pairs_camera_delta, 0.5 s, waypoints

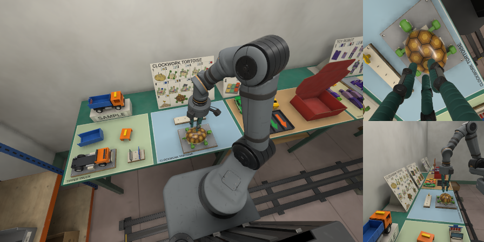R 78 28 774, 0 58 81, 35 76 -54, 26. Base. Head -13 54. Camera 768, 0 -58 -81

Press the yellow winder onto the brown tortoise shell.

position x=+40 y=-73 z=+52 rotation rx=-0.3 ry=+23.3 rz=+32.0 | base forward=+0 left=+0 turn_left=+0.0
